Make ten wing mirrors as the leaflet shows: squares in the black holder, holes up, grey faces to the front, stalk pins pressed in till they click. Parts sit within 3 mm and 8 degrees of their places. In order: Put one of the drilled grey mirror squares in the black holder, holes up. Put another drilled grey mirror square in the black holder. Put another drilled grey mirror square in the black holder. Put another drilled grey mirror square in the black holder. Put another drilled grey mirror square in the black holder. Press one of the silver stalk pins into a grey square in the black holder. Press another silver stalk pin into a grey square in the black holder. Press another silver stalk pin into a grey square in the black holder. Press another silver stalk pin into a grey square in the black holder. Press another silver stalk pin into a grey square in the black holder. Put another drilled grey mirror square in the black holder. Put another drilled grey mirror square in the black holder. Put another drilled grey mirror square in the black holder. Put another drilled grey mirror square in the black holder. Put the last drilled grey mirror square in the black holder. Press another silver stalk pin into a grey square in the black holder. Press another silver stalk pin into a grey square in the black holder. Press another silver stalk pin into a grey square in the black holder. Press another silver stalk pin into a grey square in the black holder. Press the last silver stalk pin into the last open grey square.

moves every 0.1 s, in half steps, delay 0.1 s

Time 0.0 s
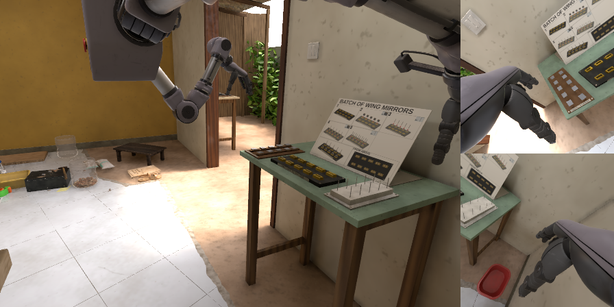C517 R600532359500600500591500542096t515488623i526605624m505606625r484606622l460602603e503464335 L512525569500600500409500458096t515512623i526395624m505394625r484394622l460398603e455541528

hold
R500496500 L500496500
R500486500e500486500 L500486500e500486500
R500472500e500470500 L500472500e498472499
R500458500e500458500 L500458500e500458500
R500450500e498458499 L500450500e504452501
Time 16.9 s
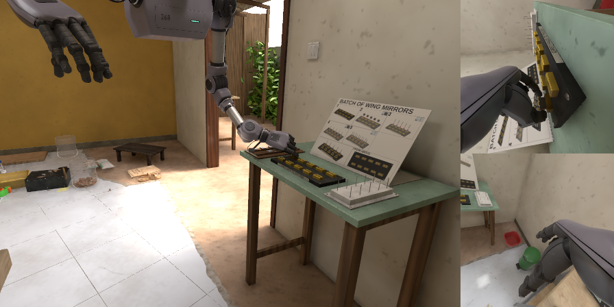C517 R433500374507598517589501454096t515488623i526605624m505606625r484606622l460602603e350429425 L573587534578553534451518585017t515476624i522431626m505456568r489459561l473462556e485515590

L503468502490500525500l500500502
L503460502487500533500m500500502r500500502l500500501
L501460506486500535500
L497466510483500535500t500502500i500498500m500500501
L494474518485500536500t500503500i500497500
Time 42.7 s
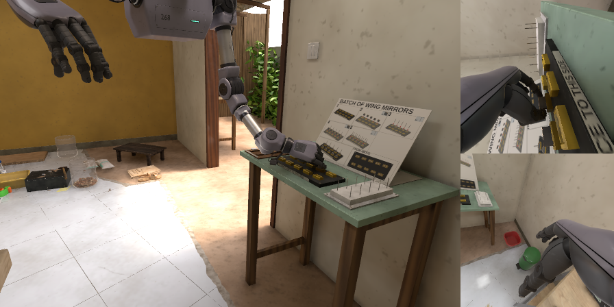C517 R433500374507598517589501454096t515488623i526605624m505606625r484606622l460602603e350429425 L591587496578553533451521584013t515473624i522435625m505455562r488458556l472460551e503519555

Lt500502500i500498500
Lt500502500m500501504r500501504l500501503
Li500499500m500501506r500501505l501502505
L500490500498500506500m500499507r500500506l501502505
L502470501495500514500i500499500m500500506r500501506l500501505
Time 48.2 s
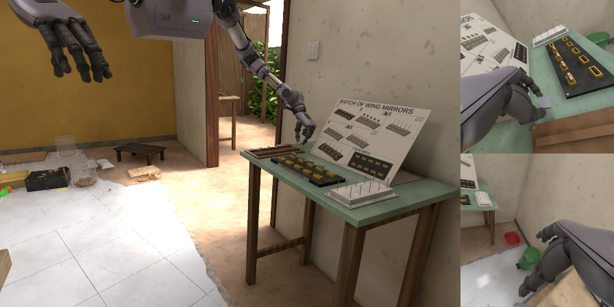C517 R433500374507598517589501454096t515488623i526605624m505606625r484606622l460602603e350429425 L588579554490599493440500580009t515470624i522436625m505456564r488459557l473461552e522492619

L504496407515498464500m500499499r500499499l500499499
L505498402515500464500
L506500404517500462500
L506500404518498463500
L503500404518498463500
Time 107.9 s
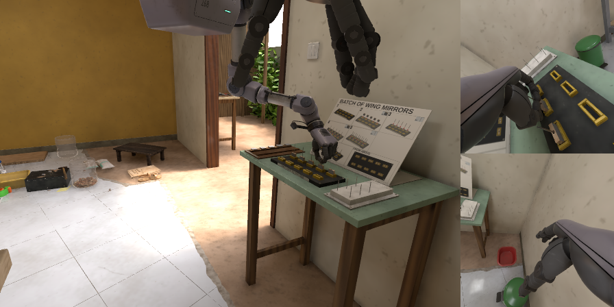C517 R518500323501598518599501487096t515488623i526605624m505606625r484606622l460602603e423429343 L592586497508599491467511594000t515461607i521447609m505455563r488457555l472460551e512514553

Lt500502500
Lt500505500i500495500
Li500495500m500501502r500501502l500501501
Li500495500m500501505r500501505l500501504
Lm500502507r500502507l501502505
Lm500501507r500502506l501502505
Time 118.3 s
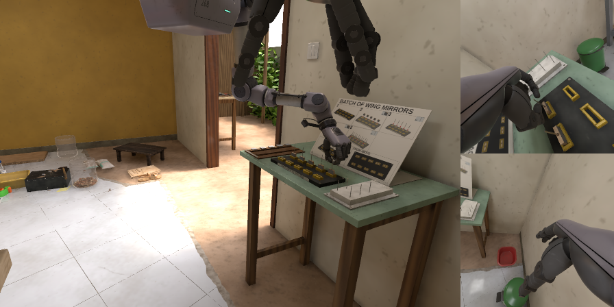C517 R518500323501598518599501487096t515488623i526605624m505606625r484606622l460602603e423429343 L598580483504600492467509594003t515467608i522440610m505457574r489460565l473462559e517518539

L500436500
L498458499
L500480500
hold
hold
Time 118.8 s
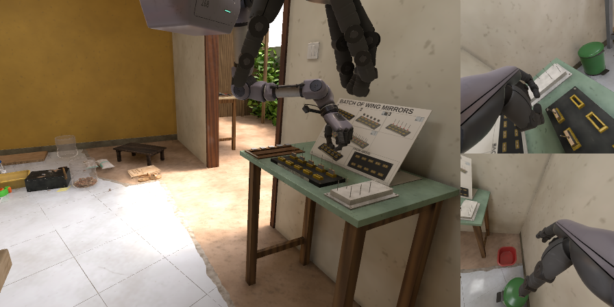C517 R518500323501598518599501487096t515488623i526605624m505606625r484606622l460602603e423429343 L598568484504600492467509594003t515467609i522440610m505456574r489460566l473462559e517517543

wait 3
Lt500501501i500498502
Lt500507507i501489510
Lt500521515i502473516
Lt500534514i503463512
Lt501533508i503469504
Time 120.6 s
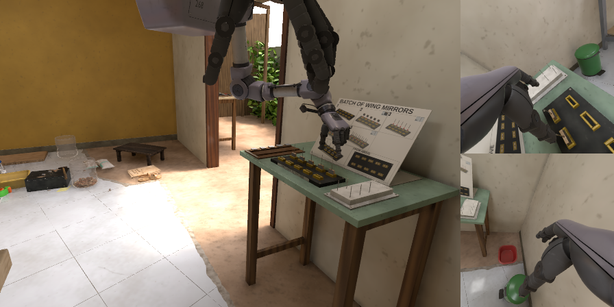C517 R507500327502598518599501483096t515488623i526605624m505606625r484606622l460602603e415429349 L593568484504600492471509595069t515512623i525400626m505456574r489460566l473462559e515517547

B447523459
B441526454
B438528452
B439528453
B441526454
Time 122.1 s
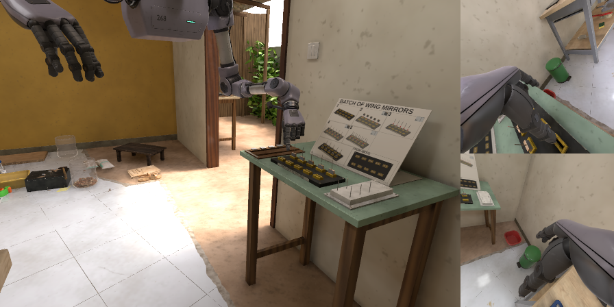C517 R428500378507598516589501454096t515488623i526605624m505606625r484606622l460602603e345429430 L559568502501600491502509600069t515512623i525400626m505456574r489460566l473462559e503517586

hold
hold
hold
L497502513500498503500t500492502i500499500
L492504529499494507500t500488502i500503500
L487510556500486513500t500486501i500506499
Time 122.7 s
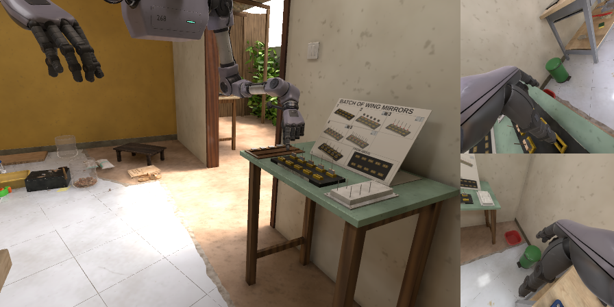C517 R428500378507598516589501453096t515488623i526605624m505606625r484606622l460602603e345429430 L558569503500600491500509600066t515508624i525400626m505456574r489460566l473462559e503516590

L483514578501482518500t500487500i499509499
L478518594501478521500t499489500i499509500
L476518600500478523500t500490500i499510500
L473520603500476526500t500490500i499511500
L475518604500476526500t500489500i499511500
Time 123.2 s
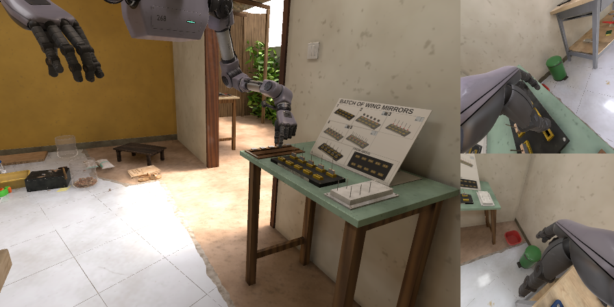C517 R428500379507598517589501454096t515488623i526605624m505606625r484606622l460602603e345429430 L552572525484598490481507598039t515489624i524414626m505456574r489460566l473462559e506503615

L476518603502476524500i499510500
L476518603502478524500t500499500i500503500
L474520606500476526500t501489498i499513498m500500498r500500498l500500499
L475520604500476526500t500502500i500503500m500500501r500501500l500500501
L476524603500476526500t500499500m500500501l500500501
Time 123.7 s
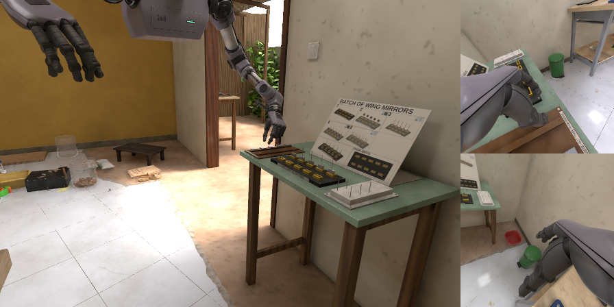C517 R428500379507598517589501454096t515488623i526605624m505606625r484606622l460602603e345429430 L544577552465592485460500591019t516477624i523430625m505456573r489460565l473462559e514481634

L478526594502478524500m500500501r500500501
L486534567501480521500i500499500
L493538532501486516500
L495530509500492510500
hold
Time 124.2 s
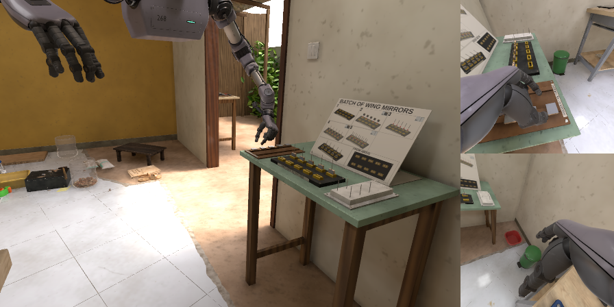C517 R428500379507598517589501453096t515488623i526605624m505606625r484606622l460602603e345429430 L539584569453586478446492584022t515479624i523428626m505456574r489460566l473462560e516477636

hold
L500500500500500500500
hold
hold
hold
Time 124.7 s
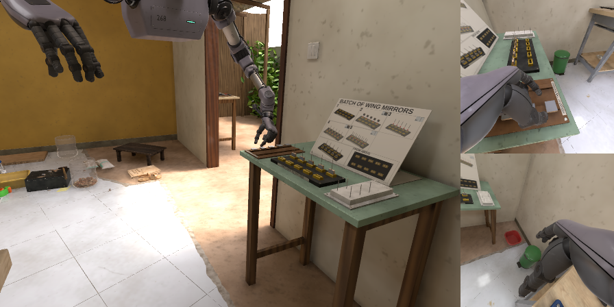C517 R428500379507598516589501454096t515488623i526605624m505606625r484606622l460602603e345429430 L539586569452585478445491583022t515479624i523428626m505456574r489460566l473462560e515479635

hold
hold
L500498497
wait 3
L492514497
L486528492500502500500t500495499i500504499m500500499r500500499l500500499
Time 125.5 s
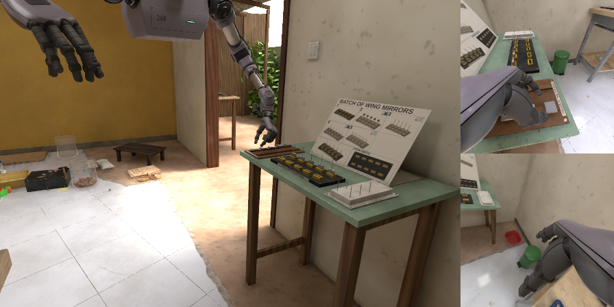C517 R428500379507598516589501453096t515488623i526605624m505606625r484606622l460602603e345429430 L539585569452585478445491583022t515479624i523428626m505456574r489460566l473462560e515479635

L482532491t500499500i500501500m500500501r500500499
L485526493500502500500t500496500i500504500m500500501r500501500
L492516497m500500501r500500501
L497506498t500497500i500504500l500500501
Lt500497500i500504500m500500499
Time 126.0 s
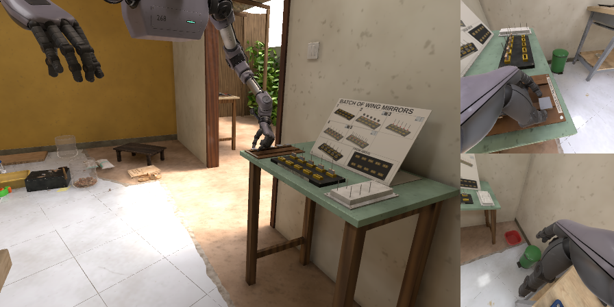C517 R428500379507598516589501453096t515488623i526605624m505606625r484606622l460602603e345429430 L535592567452585478446491584016t515475624i522432625m505456575r489460566l473462559e509487632

Lt500497500i500504500
Lt500497500i500504500
Lt500499500i500499500
L500498500501500498500t500497499i500503499r500500499l500500499
L499488502505500491500t500493498i499508497m500500497r500500497l500500497
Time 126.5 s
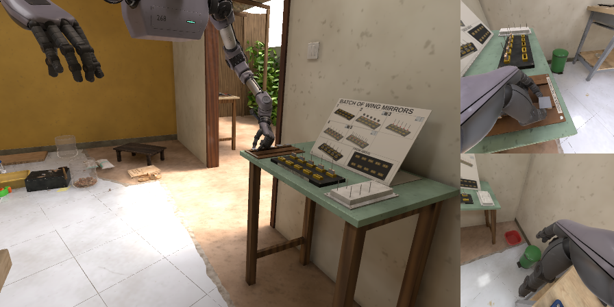C517 R428500379507598516589501454096t515488623i526605624m505606625r484606622l460602603e345429430 L536592567452585478446491584012t515473624i522435626m505456574r489460567l473462560e509486632

L497476500508500483500t501490498i499512497
L497466498510500477500i499510497m500500497r500500497
L498460493510498470500t502490498m500500497r500500497l500500498
L499460484510498467500t502489497i499510497m500500497r500500497l500500498
L504464475511498466500m500500497r500500497l500500498
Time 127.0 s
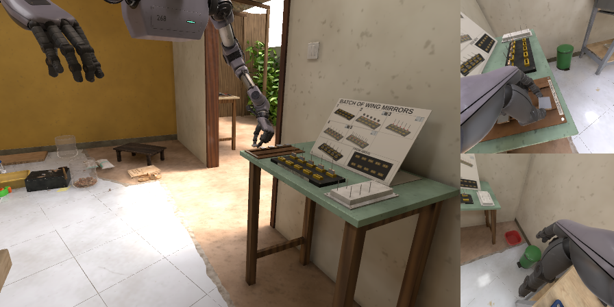C517 R428500379507598517589501454096t515488623i526605624m505606625r484606622l460602603e345429430 L536585567468594486445494583010t514472624i522437625m505456570r489460562l473462556e500480638

L510474465514498463500m500500497r500500497l500500498
L515484458514498463500
L518490453515498461500m500500497r500499497l500499498
L521494450515498461500
L522496449515498464500
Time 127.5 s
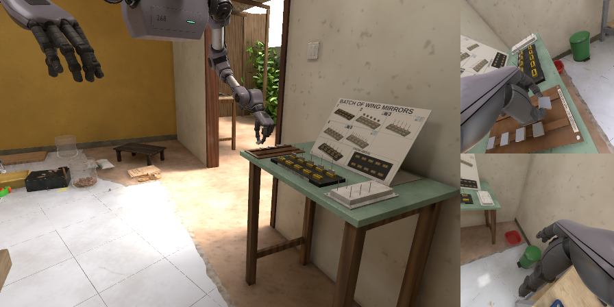C517 R428500379507598516589501453096t515488623i526605624m505606625r484606622l460602603e345429430 L540579559496600497443501582010t514471624i522437625m505456566r489460558l473462554e483489632

L522498449515498464500m500499498r500499499l500499498
L522498452514498463500
L522496452514498463500
L521496450514498463500
L524496450517498462500
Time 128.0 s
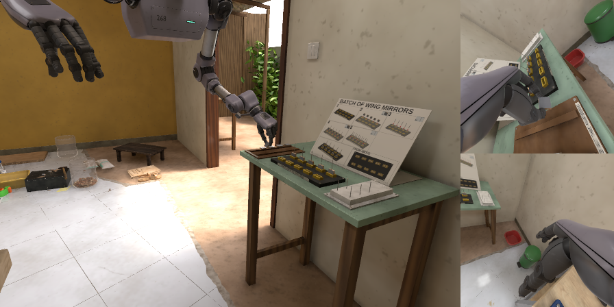C517 R428500379507598516589501453096t515488623i526605624m505606625r484606622l460602603e345429430 L548578545531594512443509582010t514471624i522437625m505455563r488458556l472460551e465505609

L522498452517500462500
L524498450514500463500
L522500452514500463500
L522502452515500464500
L519508459515500464500
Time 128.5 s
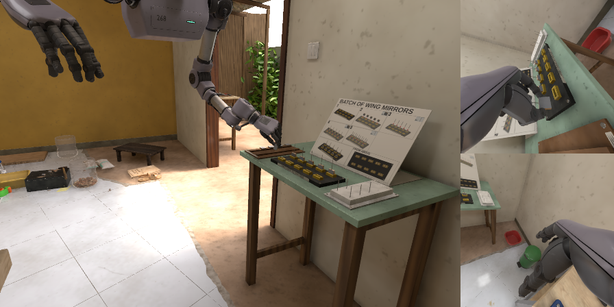C517 R428500379507598516589501453096t515488623i526605624m505606625r484606622l460602603e345429430 L555577533560576525446515583010t514471624i522437625m505455563r488458556l472460551e466512595

L514520468513500464500
L507528481512500469500
L503530490510500475500
L501520496505502484500
L501510498t503490498r500499500l500499500
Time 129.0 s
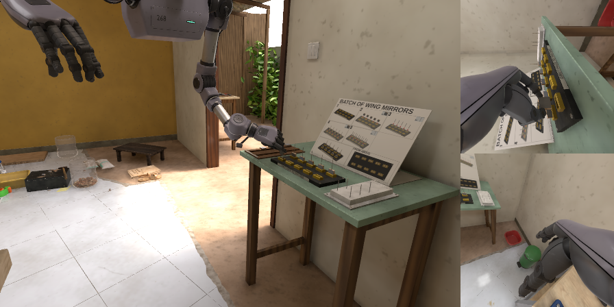C517 R428500379507598516589501454096t515488623i526605624m505606625r484606622l460602603e345429430 L558582527577554533450520584010t514471624i522437625m505455563r488458556l472460551e472516588

L502502501
hold
hold
hold
L500504500
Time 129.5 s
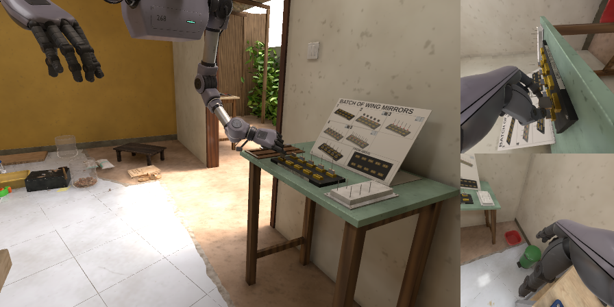C517 R428500379507598516589501454096t515488623i526605624m505606625r484606622l460602603e345429430 L558583527578553532451521585010t515471624i522437625m505455563r488457556l472460551e472516588

L500510500
L500512500
L499514502
L499514502
L500514500
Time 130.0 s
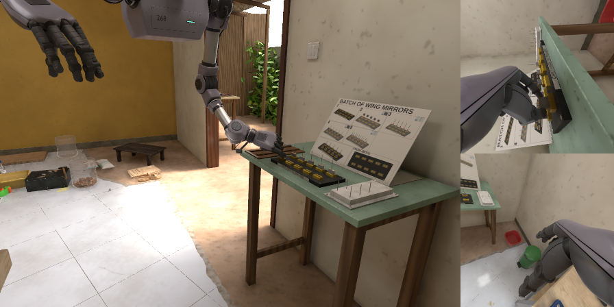C517 R428500379507598516589501453096t515488623i526605624m505606625r484606622l460602603e345429430 L558586527578553532451521585010t515472624i522437625m505455563r488457556l472460551e473516587

hold
hold
hold
Lt501492498i499508498
Lt501497499i500503499
Lt500501500i500499500
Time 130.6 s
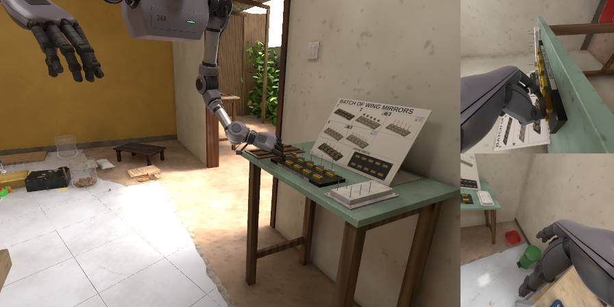C517 R428500379507598516589501454096t515488623i526605624m505606625r484606622l460602603e345429430 L558587527578553532451521585011t515472624i522437625m505455563r488457556l472460551e474517587

hold
Lt500501500i500499500
Lt500501500
Lt500503500i500497500
hold
Lm500501502r500501502l500501502
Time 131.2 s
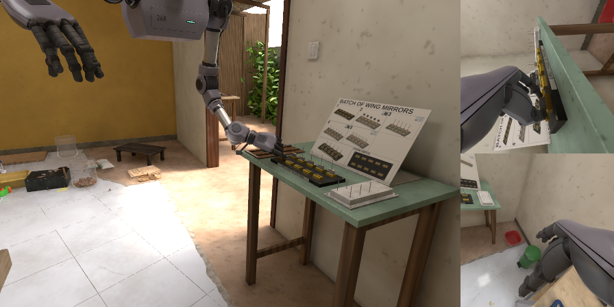C517 R428500379507598516589501453096t515488623i526605624m505606625r484606622l460602603e345429430 L558587527578553532451521585016t515475624i522433625m505455563r488457556l472460551e474517587

Li500499500m500501506r500501505l501502505
L502498501i500499500m500502507r500503506l501502506
L502488501497500508500m500501507r500502506l500502505
L502474501495500516500i500499500m500500505r500501505l500501503
L502460504490500525500m500499504l500500502
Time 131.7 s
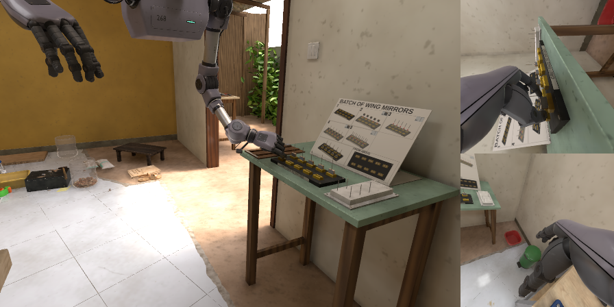C517 R428500379507598517589501454096t515488623i526605624m505606625r484606622l460602603e345429430 L559584528575558531450520584017t515476624i522431626m505457572r489460564l473462558e472516589

L502452507487500533500t500502500i500498500
L502454517485500536500t500503500i500497500r500500501l500500501
L499468527485500536500
L498484542486500535500
L496494550486500535500
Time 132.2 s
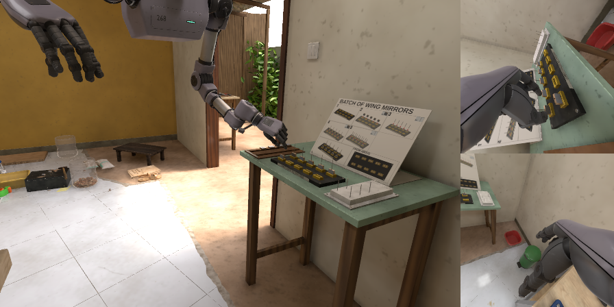C517 R428500379507598517589501454096t515488623i526605624m505606625r484606622l460602603e345429430 L558576533554582521445515582021t515479624i523428626m505456574r489460566l473462559e467512596

L496500558485500536500
L494502556486502537500
L494504556487502536500
L494504556486500537500
L496504558485500536500
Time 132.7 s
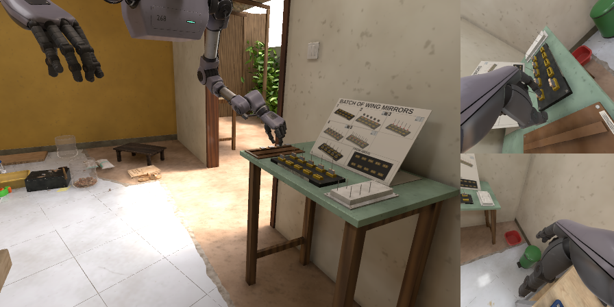C517 R428500379507598517589501454096t515488623i526605624m505606625r484606622l460602603e345429430 L555577547525597508443508582022t515479624i523428626m505456574r489460566l473462559e476504616

L497504556485500536500
L496506558486500537500
L496506558486500537500
L496506558486502537500
L497506556485502536500
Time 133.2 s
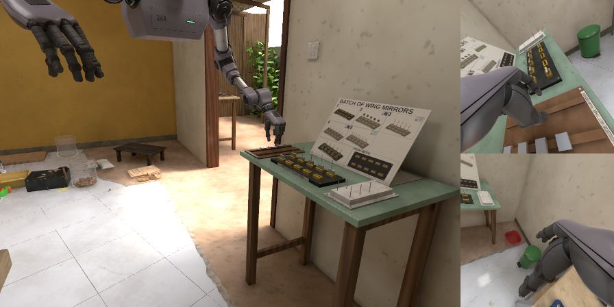C517 R428500379507598517589501454096t515488623i526605624m505606625r484606622l460602603e345429430 L552579561493600495442500582022t515479624i523428626m505456574r489460566l473462559e498486635

L498504549488500531500
L499504537490500525500
L497506533492500524500
L500508530493500522500
L499512527493500522500
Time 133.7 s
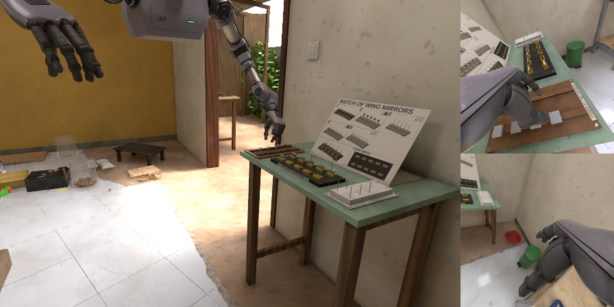C517 R428500379507598517589501454096t515488623i526605624m505606625r484606622l460602603e345429430 L551580570472595486443495582022t515479624i523428626m505456574r489460566l473462559e514474638

L500516520493500522500
L500516513491500521500
L501520508490500523500
L502522504490500520500
L500516500495500514500
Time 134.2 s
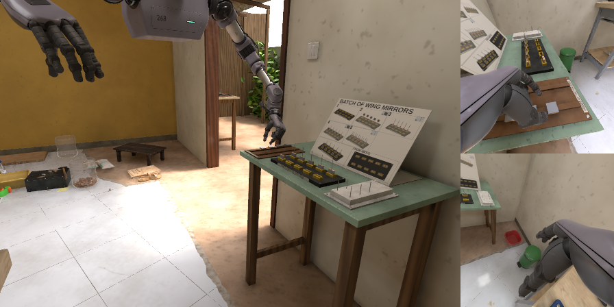C517 R428500379507598516589501454096t515488623i526605624m505606625r484606622l460602603e345429430 L551585574454586478445491583022t515479624i523428626m505456574r489460566l473462559e523476633

hold
hold
hold
L491512498500502500500t500498500i500502500
L485526493t500496500i500503500
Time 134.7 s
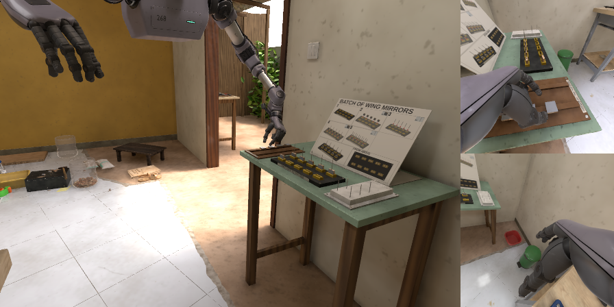C517 R428500379507598516589501454096t515488623i526605624m505606625r484606622l460602603e345429430 L550586574452585478445490583022t515479624i523428626m505456574r489460566l473462559e522478632

L480532490500502500500t500492499i499507499m500500498r500500498l500500498
L485528491t500498500i500502500m500500501r500500501l500500501
L491516495t500497500i500503500m500500501r500500501l500500501
Lt500498501i500503501m500500501r500500501l500500501
Lt500497500i500504500
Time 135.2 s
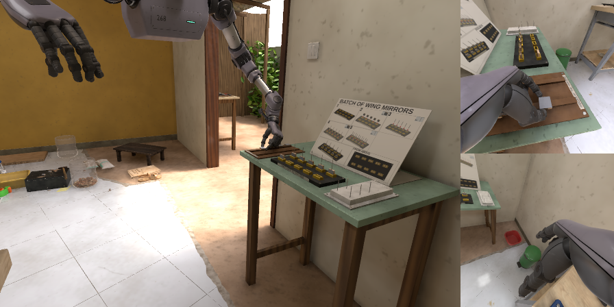C517 R428500379507598516589501453096t515488623i526605624m505606625r484606622l460602603e345429430 L547592572452585478446490584013t515473624i522433625m505456574r489460566l473462560e517485630

Lt500496500i500505500
Lt500497499i500503499
Lt501493498i500507498m500500498r500500498l500500499
L500498500501500498500t501489497i499511496m500500497r500500497l500500497
L499486502503500492500t501488497i499512496m500500497r500500497
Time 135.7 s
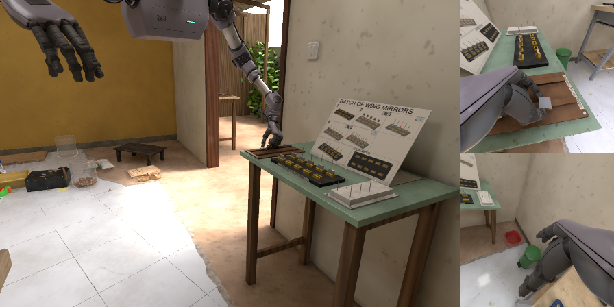C517 R428500379507598516589501454096t515488623i526605624m505606625r484606622l460602603e345429430 L547592572452585479446490584010t515471624i522436626m505456573r489460565l473462559e517485630

L499470502506500482500m500500497r500500497l500500497
L500462497510500477500t502489497m500500497r500500497l500500498
L497464490510500477500t503489497m500500497r500500497l500500498
L498466483508498476500m500500497r500500497l500500498
L500472477507498475500
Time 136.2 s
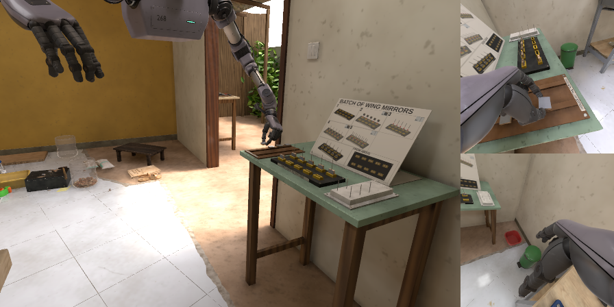C517 R428500379507598517589501453096t515488623i526605624m505606625r484606622l460602603e345429430 L547584572468594486444493583009t514471624i522437625m505456568r489460560l473462555e515475638

L503478470507498475500m500500497r500499497l500499498
L504486465508498476500
L507490455511498473500m500500497l500499498
L510494442513498467500m500499498r500499499
L513496434514498463500
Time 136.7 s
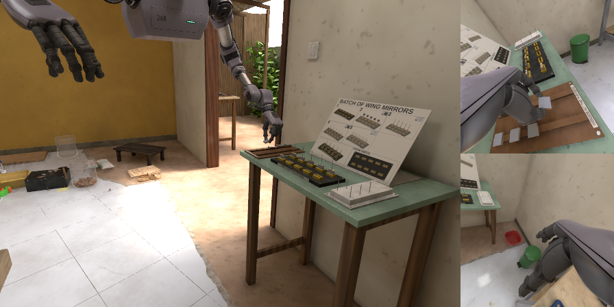C517 R428500379507598516589501453096t515488623i526605624m505606625r484606622l460602603e345429430 L550579561491599495443499582010t514471624i522437625m505456564r488459557l473461552e497486635

L515496431515498461500m500499499r500499499l500499499
L514496433515498461500
L515496431515498461500
L514498433514498463500
L514498433515498461500
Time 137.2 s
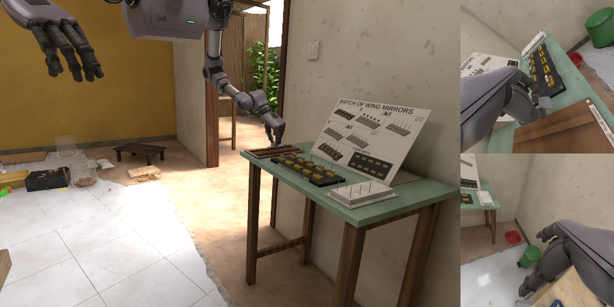C517 R428500379507598516589501453096t515488623i526605624m505606625r484606622l460602603e345429430 L555578546521598507442507581010t514471624i522437625m505455563r488458556l472460551e479502618

L513498434514500463500
L513498434515500464500
L516496434515498464500
L516496434514498463500
L514498433514500463500
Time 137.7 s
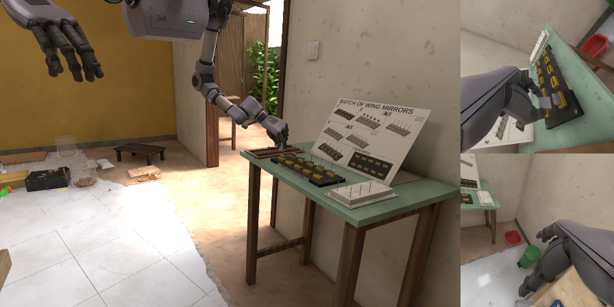C517 R428500379507598516589501453096t515488623i526605624m505606625r484606622l460602603e345429430 L560577529551584520444514582010t514471624i522437625m505455563r488458556l472460551e468513594

L513502437515500464500
L513510444514500463500
L511522456513500464500
L507530475512500469500
L501530488508500476500
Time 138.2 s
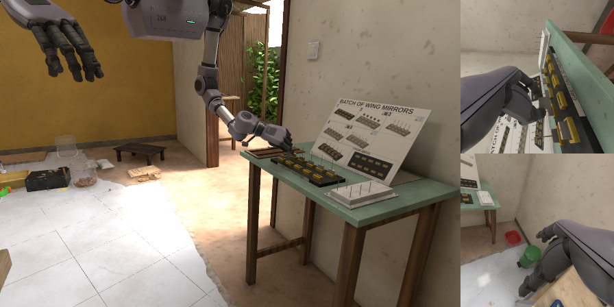C517 R428500379507598516589501454096t515488623i526605624m505606625r484606622l460602603e345429430 L564579515574560531448520583010t514471624i522437625m505455563r488458556l472460551e473518580

L500522497505502486500
hold
hold
hold
L499504502t504489497r500499500l500499500
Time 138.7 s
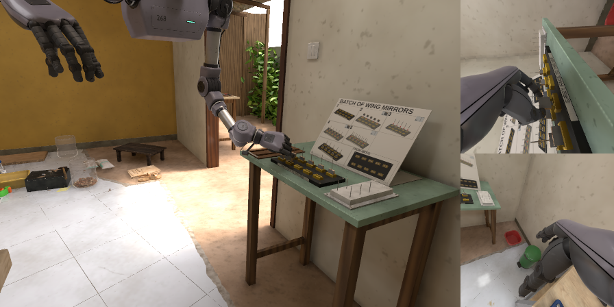C517 R428500379507598516589501454096t515488623i526605624m505606625r484606622l460602603e345429430 L564583514579553532451522584010t514471624i522437625m505455563r488458556l472460551e477519577

L500510500
L502514501
L502514501
L500512500
L498514499
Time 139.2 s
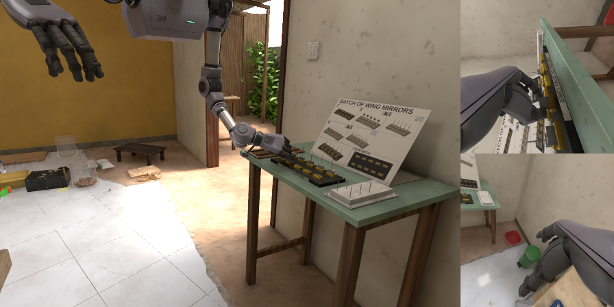C517 R428500379507598516589501453096t515488623i526605624m505606625r484606622l460602603e345429430 L564586515579553532451522584010t516471624i522437625m505455563r488457556l472459551e478519576

Lt501488497
L500504500
hold
hold
Lt502491498i499508498
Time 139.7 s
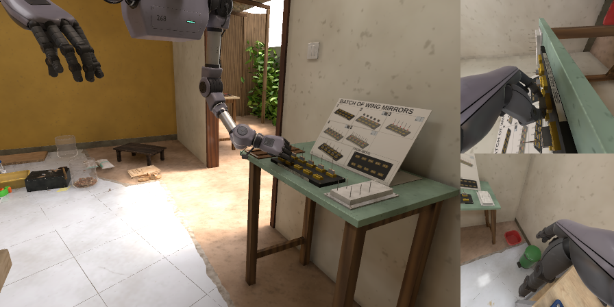C517 R428500379507598516589501453096t515488623i526605624m505606625r484606622l460602603e345429430 L564587515579553532451522584010t515471624i522437625m505455563r488457556l472459551e479519576

Lt501497499i500503499
Lt500501500i500499500
hold
Lt500501500i500499500
Lt500501500
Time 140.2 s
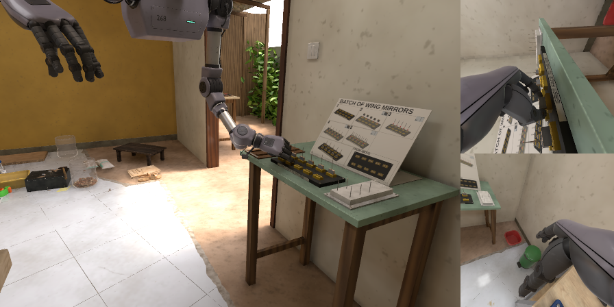C517 R428500379507598516589501453096t515488623i526605624m505606625r484606622l460602603e345429430 L564587515579553532451522584013t515473624i522434626m505455563r488457556l472459551e479519576

Lt500503500i500497500
hold
Lm500501502r500501502l500501502
Li500499500m500501506r500502506l501502505
L500496500499500502500i500499500r500503507l501502506
L502482501497500508500m500500506r500502506l500502505
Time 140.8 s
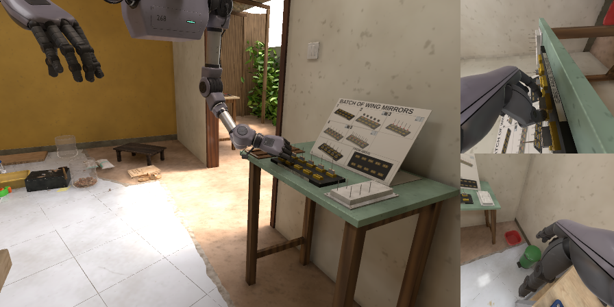C517 R428500379507598516589501453096t515488623i526605624m505606625r484606622l460602603e345429430 L564587515579553532451522584017t515476624i522432626m505456568r489459561l473462555e479519576

L503466502494500518500m500500506r500501504l500501503
L504454508490500525500r500500503l500500502
L502448517488500531500t500502500i500498500
L502458534486500535500t500504500i500497500m500500501l500500501
L502478550485502536500
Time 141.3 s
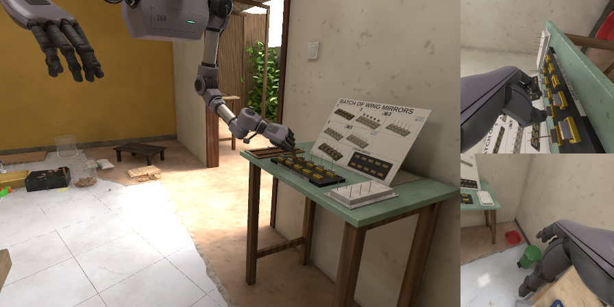C517 R428500379507598517589501454096t515488623i526605624m505606625r484606622l460602603e345429430 L564577517566570527447518583018t515476624i523430626m505456574r489460566l473462559e473518581

L504490564485502536500
L503498571486500535500
L502502572487500536500
L502504572487500536500
L502504572486500537500
